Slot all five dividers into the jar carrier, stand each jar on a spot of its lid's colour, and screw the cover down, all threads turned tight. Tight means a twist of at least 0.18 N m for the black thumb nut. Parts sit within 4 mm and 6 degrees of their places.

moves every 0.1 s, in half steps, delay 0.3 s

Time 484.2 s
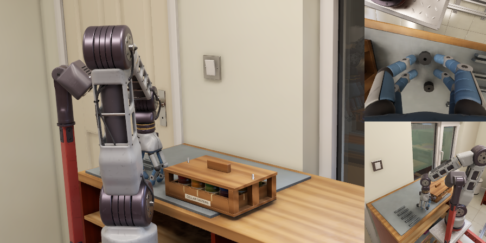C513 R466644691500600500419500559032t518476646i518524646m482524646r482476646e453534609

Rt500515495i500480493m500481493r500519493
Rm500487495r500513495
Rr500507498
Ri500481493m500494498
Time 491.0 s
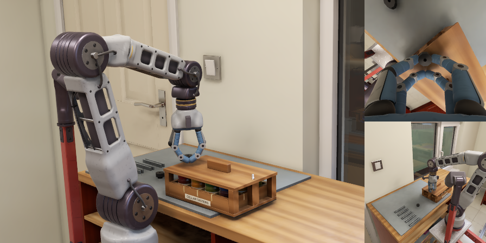C513 R498623673500600500600500498020t518482646i518518646m482506642r482494642e436537604

R489504515499616502500
R490502518500616500500
R494502519500614500500
R498504518502610501500
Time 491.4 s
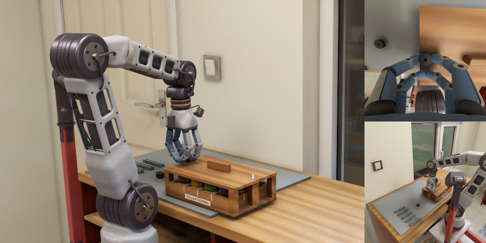C513 R494623674500600500565500424020t518482646i518518646m482506642r482494642e437537602

R501504515502588501500
R501502511500560500500
R500502506499532502500
hold
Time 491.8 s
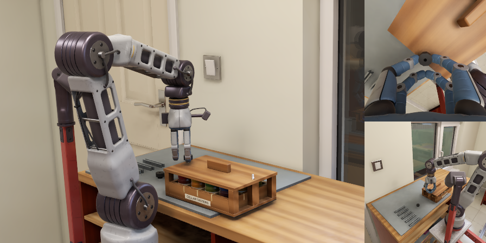C513 R493623678501600500488500401020t518482646i518519646m482506642r482494642e440536603

hold
R500500500500500500500
hold
hold
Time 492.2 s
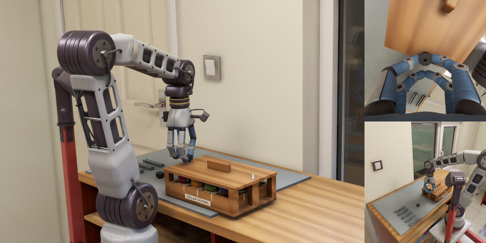C513 R494623679500600500461500408020t518482646i518519646m482506642r482494642e441536604

hold
R500500500
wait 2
Rm500492495r500508496
Rt500514495m500493496
Rt500507498i500489497m500497498r500503498
R500504500500498500500t500500499i500500501m500501500r500498500
R500504500500494500500t500499500i500501500m500502500
R498504499500492500500r500498500
R497502497502478501500t500499500i500500499m500502500r500498500
R498500493500458500500t500499500i500501500
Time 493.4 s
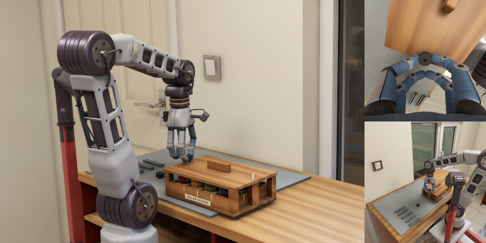C513 R494623679500600500462500408023t518481646i518520647m482507642r482493642e441536604

R499500489500434500500t500495500i500505500m500506501r500494501
R500500485500408500500t500493500i500507500m500514503r500486503
R502500482500392500500m500515503r500485503
R506500483498388499500t500498500i500502500m500511503r500489503
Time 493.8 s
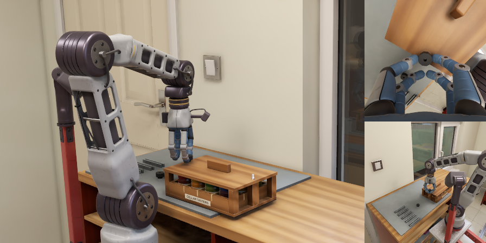C513 R493623678500600500484500401026t518479646i518521646m482509642r482491642e440536603

R509500486500388500500m500506502r500494502
R513500487500386500500m500503501
R516500490500386500500
R517498493498388499500r500499500
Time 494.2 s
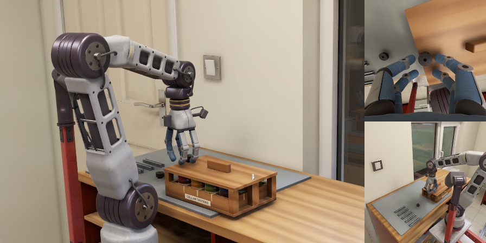C513 R494623675500600500550500413038t518473646i518527646m482523645r482477645e437537602

R518498497498388499500
R519500500500386500500
R518500504500386500500
R517500507500388500500
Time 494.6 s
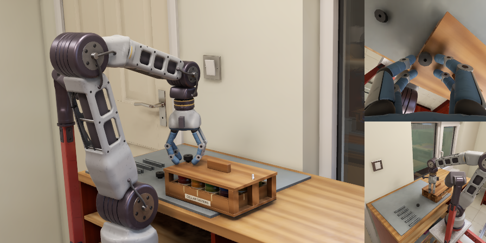C513 R497623673500600500598500478037t518473646i518527646m482526646r482474647e436537604

R513500511500388500500
R512500514501386498500
R509498518501386498500
R505500518498388499500
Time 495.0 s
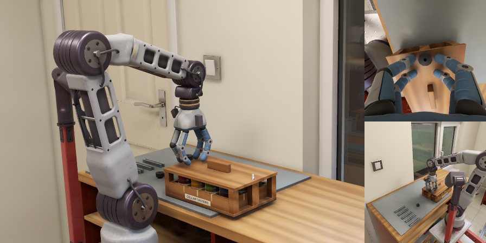C513 R501623673500600500582500558037t518473646i518527646m482526646r482474647e438536607

R501500517498388499500
R497500516500386500500
R494500517500386500500
R491500516500388500500
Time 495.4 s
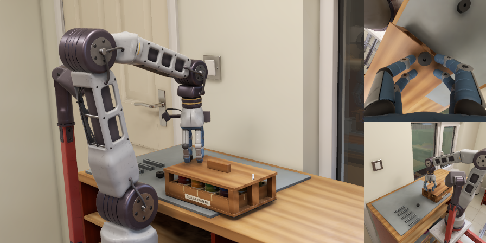C513 R503623677500600500502500600037t518473646i518527646m482526646r482474647e441535609

R487500513500388500500
R484498510500388500500
R483498507500388500500
R482500503500386500500
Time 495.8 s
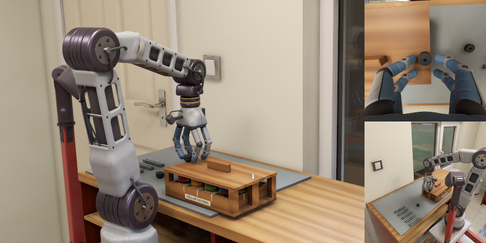C513 R501623681500600500427500568037t518473646i518527646m482526646r482474647e443534610

R484500499500386500500
R482500496500388500500
R485500495500404500500
R491500495500430500500
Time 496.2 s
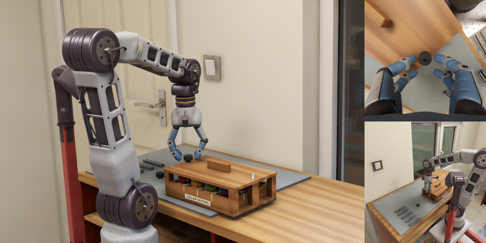C513 R498623682500600500400500502037t518473646i518527646m482526646r482474647e443535609

R495500496500460500500
R499500497500484500500
hold
hold
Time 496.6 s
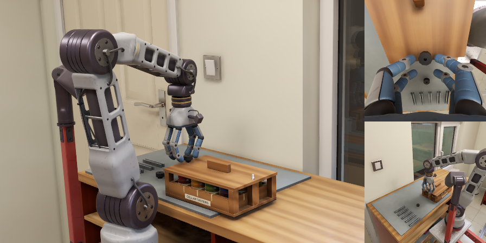C513 R495623681500600500424500435037t518473646i518527646m482526646r482474647e442535606

Rt500499500
R500500500500502500500t500503500i500497500m500497500r500504500
R500500500500504500500t500506500i500493500m500493500r500507500
R500500500500504500500t500509500i500490500m500490500r500510500
R499500502500504500500t500509500i500496500m500496500r500505500
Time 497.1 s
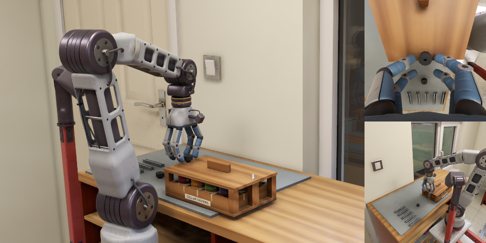C513 R495623681500600500426500432037t518473646i518526646m482526646r482474647e441535606

R499500502500504500500t500504500m500496500r500505500
R502500501500508500500t500502499i500495498m500496499r500504498
R504500501500526500500t500508497i500485495m500488496r500512495
R507500504500550500500t500514494i500477491m500481491r500519491
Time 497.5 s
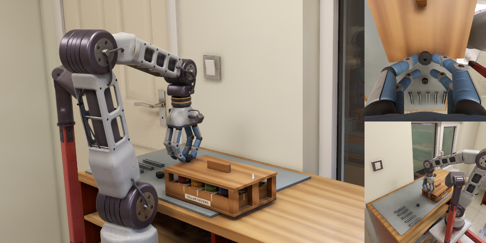C513 R495623681500600500425500434024t518480647i518520647m482518646r482482647e442535606

R511500506500578500500t500515494i500477491m500482492r500517493
R515500505500600500500t500516493i500476490r500512495
R518500502500610500500t500516494
R517500499500612500500
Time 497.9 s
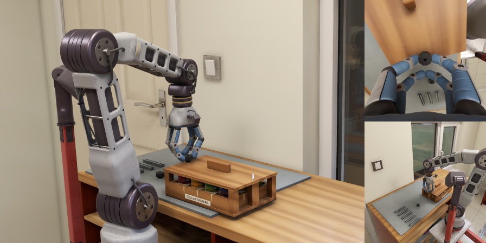C513 R496623681500600500410500457021t518482646i518518646m482506642r482494641e442535607

R516500495500614500500
R516500490500614500500
R514500488500612500500
R511500487500612500500
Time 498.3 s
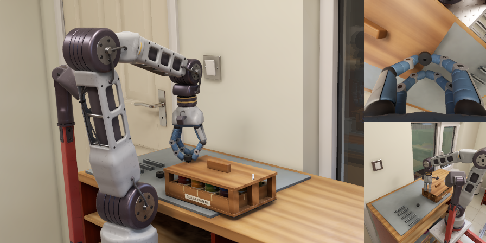C513 R499623682500600500403500525020t518482646i518518646m482506642r482495642e443535609

R507500483500614500500
R504500482502614501500
R500500481502614501500
R495500482500612500500
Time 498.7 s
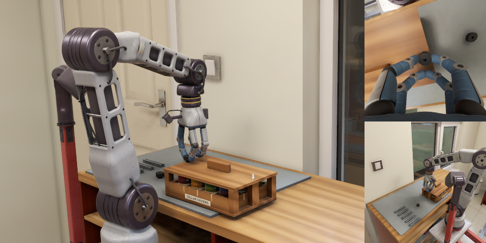C513 R502623679500600500454500589020t518482646i518518646m482506642r482495642e442535610

R493500483500612500500
R488500486500614500500
R485500489500614500500
R484500491500612500500
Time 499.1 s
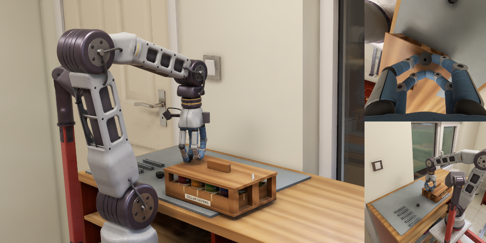C513 R502623675500600500544500590020t518482646i518518646m482506642r482495642e439535608

R483500494502612501500
R482500498502614501500
R482500503500614500500
R483500507500612500500
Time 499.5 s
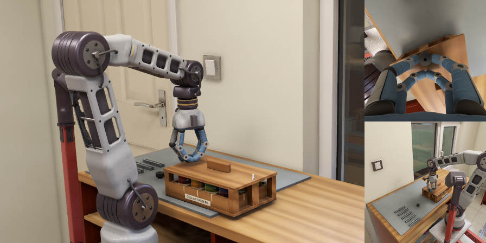C513 R499623673500600500596500527020t518482646i518518646m482506642r482495642e437536605

R484500510502612501500
R486500512502614501500
R489500515500614500500
R493500517500614500500
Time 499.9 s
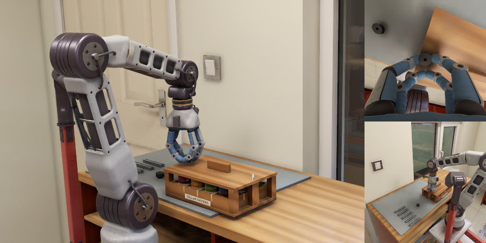C513 R495623673500600500585500447020t518482646i518518646m482506642r482495642e436537603

R496500518502612501500
R500500519502608501500
R501500515500586500500
R503500509500560500500
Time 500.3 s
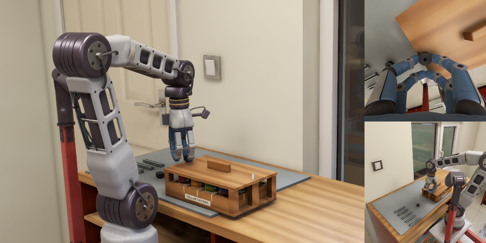C513 R493623676500600500517500401020t518482646i518518646m482506642r482495642e438537602

R503500505500530500500
R501500503500510500500
R500500500i499477490
Ri499477490
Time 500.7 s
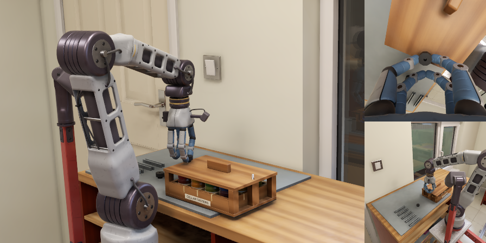C513 R494623679500600500462500407020t518482646i518518646m482506642r482495642e440536604

Rt500512495i499482493m500492496r500508496
R500500500500498500500t500504499i500494498m500497499r500503499
R500500500500496500500t500499500i500501500m500501500r500499500
R500500500500492500500
R499500497500488500500t500499500r500499500
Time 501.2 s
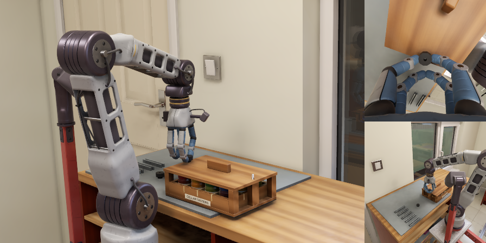C513 R494623679500600500461500408020t518482646i518518646m482506642r482495642e441536604

R497500495500472500500i500500499m500501500r500499500
R499500491500450500500t500497500i500502500m500503500r500497500
R500500487500422500500t500493500i500507500m500511502r500489502
R501500484500400500500t500492500i500508500m500514503r500485503
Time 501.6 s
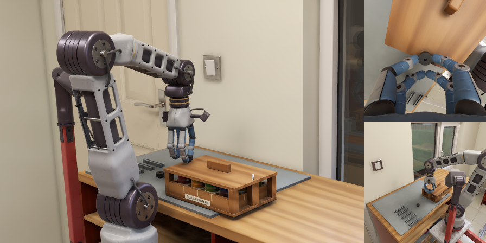C513 R493623679500600500468500405025t518480647i518521646m482508643r482493642e440536604

R504502482500390500500t500496500i500505500m500513503r500486503
R507500483500388500500i500501500m500509502r500490502
R511500487498386499500t500501500i500499500
R512500489498386499500m500503501r500497501
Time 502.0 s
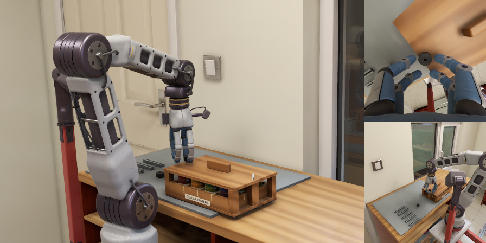C513 R493623676500600500518500402037t518474647i518526646m482517644r482484644e438537602

R515500492500388500500
R516500495500388500500i500499500
R518500497500386500500
R518500502500386500500
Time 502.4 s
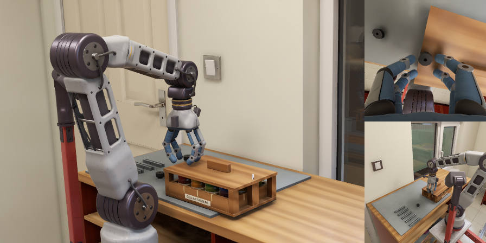C513 R496623673500600500590500457038t518473647i518527646m482526646r482474646e436537603

R517500506500388500500
R516500509499388497500
R513500513499386497500
R510500516500386500500
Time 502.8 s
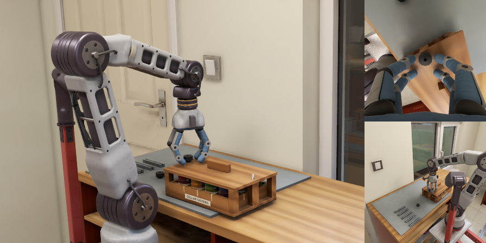C513 R500623673500600500593500538038t518473647i518527646m482526647r482474647e437536605

R507500517500388500500
R505500516500388500500
R501500517500386500500
R496500518500386500500
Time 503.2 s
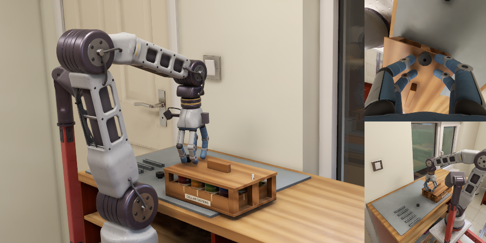C513 R502623676500600500534500594037t518473647i518526646m482526647r482474647e439535608

R493500517498388499500
R489500513498388499500
R486500512500388500500
R484500510500388500500
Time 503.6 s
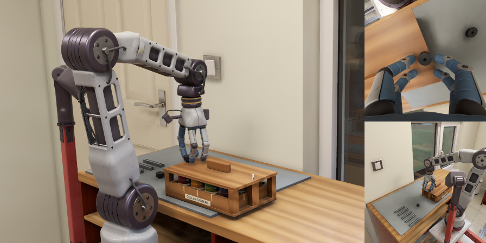C513 R502623679500600500453500588037t518473647i518526646m482526647r482474647e442535610

R484500505500388500500
R483500501500386500500
R482500498500386500500
R483500494500392500500
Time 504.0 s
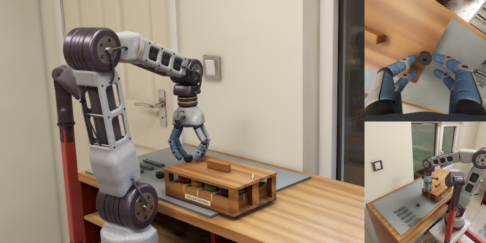C513 R499623682500600500403500525037t518473647i518526646m482526647r482474647e443534610

R487498494500414500500
R493500496500442500500
R497500497500470500500
hold
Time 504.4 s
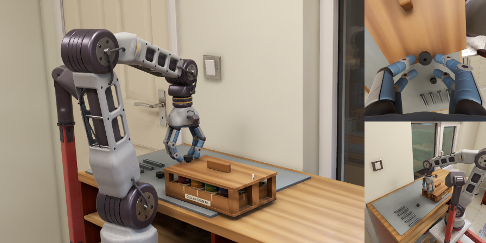C513 R495623681500600500415500448037t518473647i518526646m482526647r482474647e442535607

hold
hold
R500500500500502500500t500504500i500497500m500496500r500503500
R500500500500504500500t500507500i500494500m500493500r500507500
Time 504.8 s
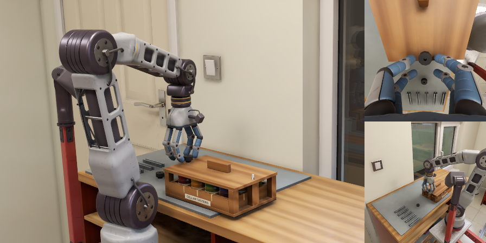C513 R495623681500600500427500432037t518473647i518526646m482526647r482474647e441535606

R500500500500504500500t500510500i500491500m500490500r500510500
R500500500500504500500t500505500i500496500m500495500r500505500
R502500501500504500500t501500500i500495500m500495500r500505500
R501502503500508500500t500505498i500494498m500495498r500504498
R503502503500526500500t500512496i500486495m500487495r500513495
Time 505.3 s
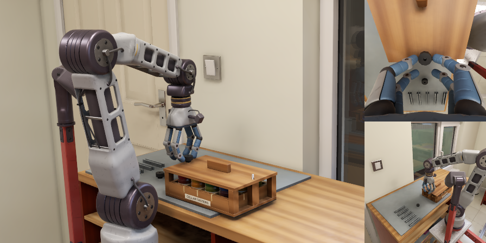C513 R495623681500600500425500434026t518479647i518521646m482520647r482480647e442535606

R507500504500548500500t500517493i500477490m500480490r500519491
R511500506500578500500t500517493i500477490m500483492r500517492
R515500505500602500500t500518493i500476490
R516500501502612501500
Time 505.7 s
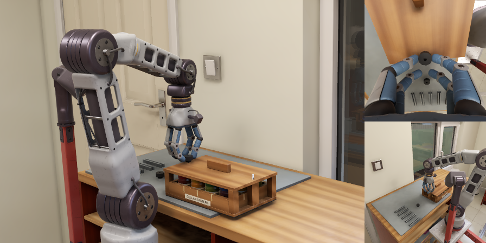C513 R495623681500600500419500441023t518481647i518520646m482512645r482487645e442535606

R518500497502612501500
R516500495499612502500
R516500490499614502500
R513500487500614500500
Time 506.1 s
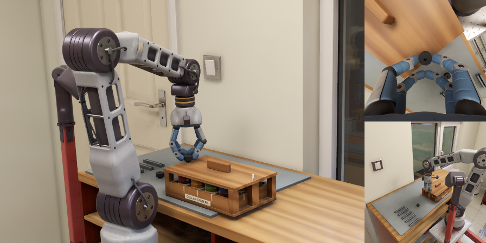C513 R498623682500600500400500495022t518482646i518519646m482505642r482494642e443535609

R509500486500614500500
R505500485500612500500
R504500482500612500500
R499500483500614500500
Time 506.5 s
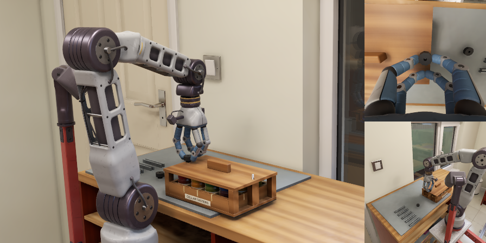C513 R501623680500600500429500571022t518482647i518520646m482505642r482494642e443534610

R495500484500614500500
R490500484502614501500
R488500486502614501500
R487500489500612500500
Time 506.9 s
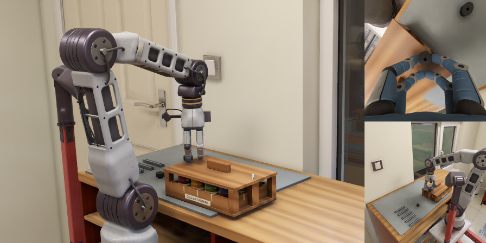C513 R503623676500600500515500599022t518481647i518519646m482505642r482494642e441535609

R483500493500612500500
R482500496500614500500
R482500498500614500500
R482500503500612500500
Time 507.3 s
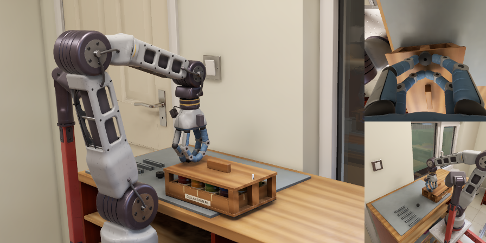C513 R500623673500600500583500555022t518482647i518520646m482505642r482494642e438536607

R483500507503612499500
R484500510503614499500
R487500513500614500500
R491500516499614502500
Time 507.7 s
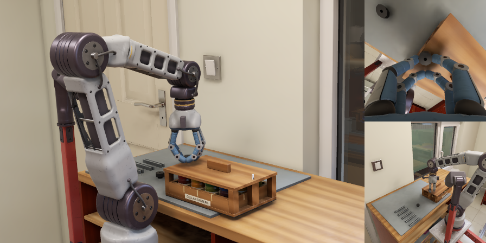C513 R497623673500600500597500476022t518482647i518520646m482505642r482494642e436537604

R494500517500614500500
R496500518500614500500
R501500517502608501500
R502500513502586501500
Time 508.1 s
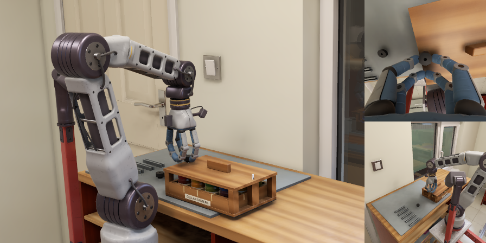C513 R494623675500600500556500417022t518482647i518520646m482505642r482494642e438537602

R503500509500558500500
R503500505500530500500
Rt501512496i499482494m500496499r500504499
R500500500500502500500t501510496i499485495m500498500r500502500
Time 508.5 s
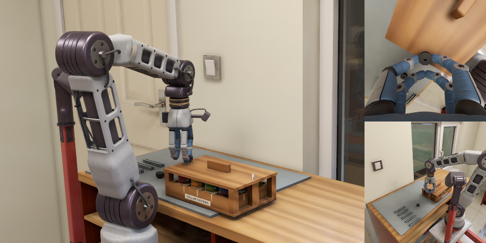C513 R493623679500600500473500404022t518482647i518520646m482505642r482494642e440536604

Rt501508497i499488496m500501501r500499501
Rt500509497i499487496m500499500r500501500
Rt500507498i499490497m500499500r500501500
R501500498500498500500t500503499i500496499
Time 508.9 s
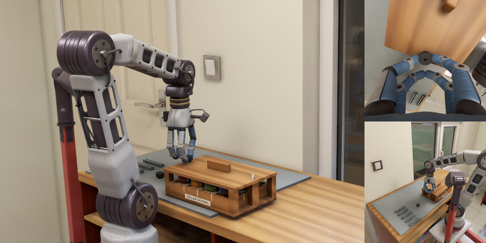C513 R493623679500600500461500408022t518482647i518520646m482506643r482493643e440536604

R501500498500496500500t501500500i500501500m500500499r500500499
R501500498500494500500t500499500
R501500498500488500500i500501500m500501500r500499500
R499500496500472500500t500499499m500502500r500498500
R498500493500450500500t500497500i500503500m500503501r500497501
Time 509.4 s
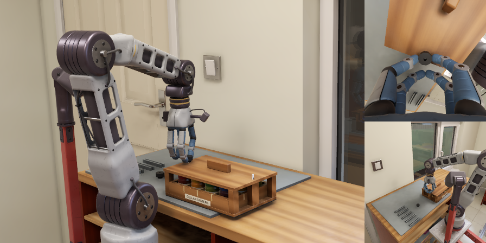C513 R494623679500600500462500407025t518480647i518521647m482507643r482492643e440536604

R498500487500422500500t500494500i500506500m500511502r500489502
R501502484500400500500i500506500m500515503r500486503
R504502482500390500500i500503500m500514503r500487503
R507500485501388498500m500509502r500491502
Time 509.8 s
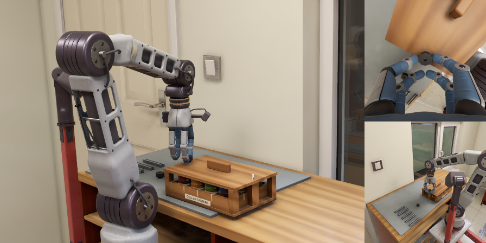C513 R493623678500600500482500402028t518478647i518522647m482509643r482491643e440536604

R511498487501386498500i500499500m500505501
R514500488498386499500
R516500490498388499500
R516500495500388500500m500501500r500499500
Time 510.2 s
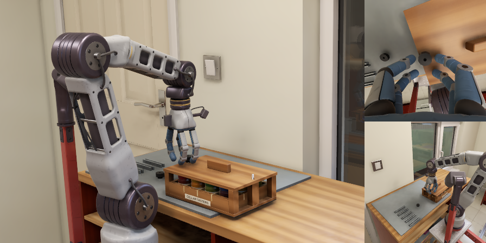C513 R494623675500600500556500417038t518473647i518527647m482523646r482476646e437537602

R517500499500386500500
R518500504500386500500
R517500506500388500500
R516500509499388497500
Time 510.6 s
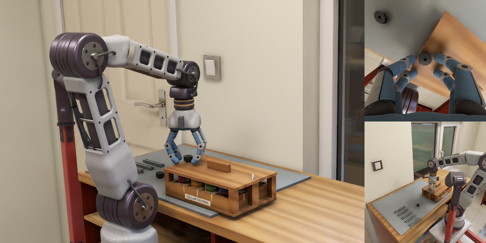C513 R497623673500600500599500486037t518473647i518527647m482526647r482474647e436537604

R513500513499386497500
R510500514500386500500
R508500515500388500500
R503500518500388500500
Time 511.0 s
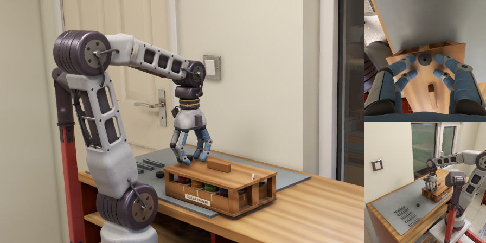C513 R501623674500600500577500564037t518473647i518527647m482526647r482474647e438536607

R498500518500386500500
R496500518500386500500
R493500517500388500500
R489500513498388499500
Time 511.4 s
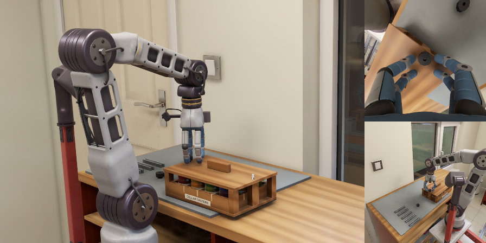C513 R502623677500600500504500600037t518473647i518527647m482526647r482474647e441535609

R488500511500388500500
R484500510500388500500
R484500505500388500500
R481500500500386500500
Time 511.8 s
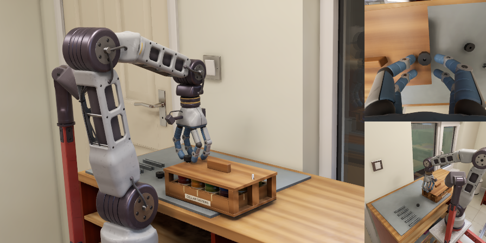C513 R501623681500600500428500570037t518473647i518527647m482526647r482474647e443534610

R482500498500386500500
R483500494500392500500
R487500494500414500500
R493500496500442500500
